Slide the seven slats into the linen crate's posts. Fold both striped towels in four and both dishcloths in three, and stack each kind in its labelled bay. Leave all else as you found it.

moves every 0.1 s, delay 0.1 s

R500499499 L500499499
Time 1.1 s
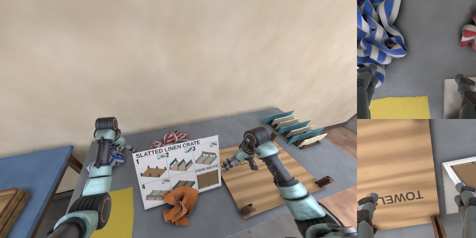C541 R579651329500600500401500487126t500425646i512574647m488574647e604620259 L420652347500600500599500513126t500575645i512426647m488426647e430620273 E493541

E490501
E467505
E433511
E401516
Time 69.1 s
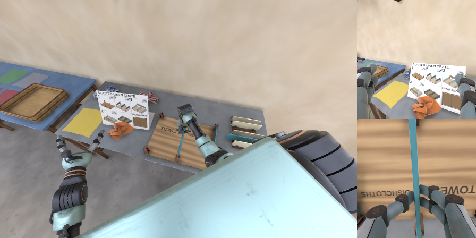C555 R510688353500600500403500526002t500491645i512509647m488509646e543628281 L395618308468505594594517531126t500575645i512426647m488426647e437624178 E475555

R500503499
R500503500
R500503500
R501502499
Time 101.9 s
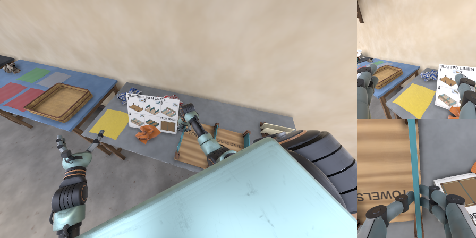C555 R510691358496600502405495531003t500490645i512510646m488510646e545628284 L395618308468505594594517531126t500575645i512426647m488426647e437624178 E475555

R500502499
R500501499
hold
hold
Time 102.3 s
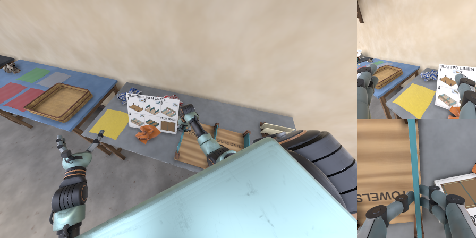C555 R510692358496600502405495531003t500490645i512510646m488510646e545628284 L395618308468505594594517531126t500575645i512426647m488426647e438624178 E475555

R501501500
R501504500
R501506500
R501508499
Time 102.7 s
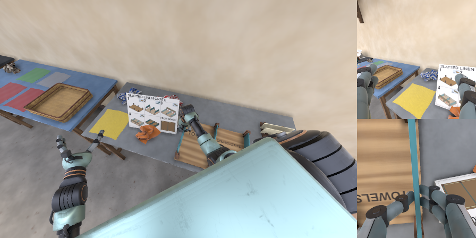C555 R510693358496600502405495531003t500490645i512510646m488510646e545628284 L395618308468505594594517531126t500575645i512426647m488426647e438624178 E475555

R501509499
R500511499
R500511500
R500511499
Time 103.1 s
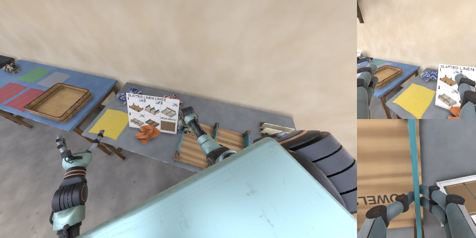C555 R510698358496600502405495531003t500490645i512510646m488510646e545628285 L395618308468505594594517531126t500575645i512426647m488426647e437624178 E475555

R501509499
R501507499
R500503500
Rt500514494m500487494
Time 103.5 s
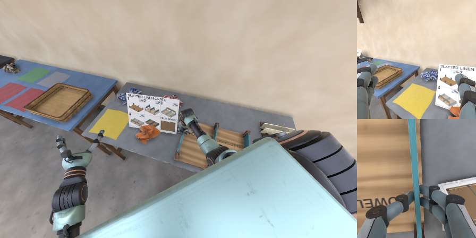C555 R510701358496600502405495531003t500490645i512510646m488510646e545627285 L395618308468505594594517531126t500575645i512426647m488426647e438624178 E475555

hold
hold
R501502499
R501505499
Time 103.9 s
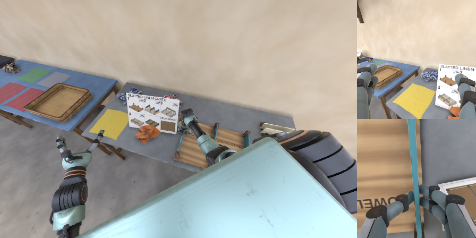C555 R510702358496600503405495531003t500490645i512510646m488510646e545627285 L395618308468505594594517531126t500575645i512426647m488426647e438624178 E475555

R500507500
R500508500
R500508500
R500508500
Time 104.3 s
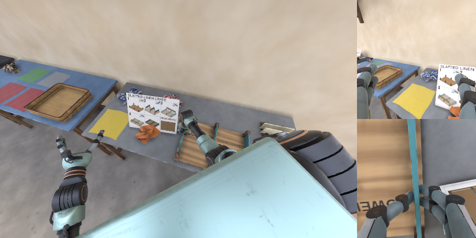C555 R510705358496600502405495531003t500490645i512510646m488510646e544627286 L395618308468505594594517531126t500575645i512426647m488426647e438624178 E475555

R500506499
R501505499
R501504499
R500504499
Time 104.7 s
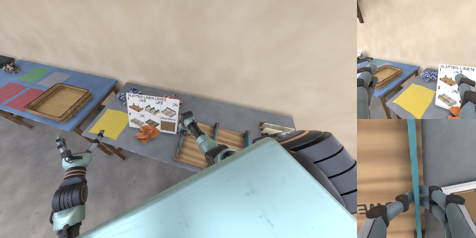C555 R510708358496600503405495531003t500490645i512510646m488510646e544627287 L395618308468505594594517531126t500575645i512426647m488426647e438624178 E475555

R500504499
R501505499
hold
hold
hold
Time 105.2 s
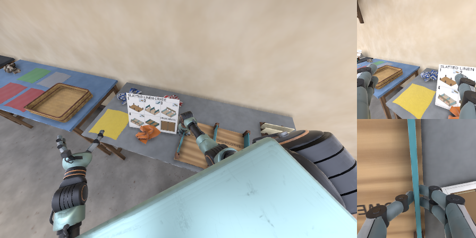C555 R510708359496600503405495531003t500490645i512509646m488509646e543627288 L395618309468505594594517531126t500575645i512426647m488426647e438625178 E475555

R501504499t500507497i500494498m500494498
R501503499t500501500i500499500m500499500
R501502499t500499500i500501500m500501500
R501501499t500498500i500503500m500503500
Rt500497500i500504500m500504500
Rt500492500i500508500m500508500
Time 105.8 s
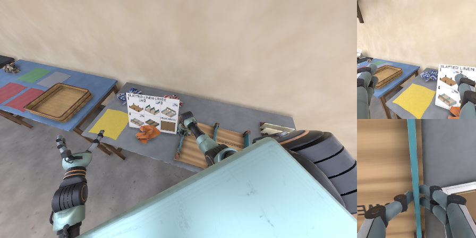C555 R510709358496600503405495531008t500487646i512512646m488512646e543627287 L395618308468505594594517531126t500575645i512426647m488426647e438624178 E475555

Rm500506500
R500499499
Rm500502500
hold
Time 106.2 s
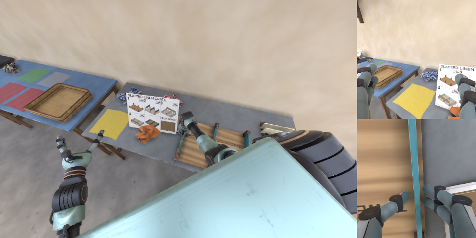C555 R510708358496600503405495531022t500480646i512519646m488518646e543627287 L395618308468505594594517531126t500575645i512426647m488426647e438625178 E475555

hold
R501492499t500501499i500499500
R501484499t500501500m500499500
R501476499499500499500
R501472500498502499500
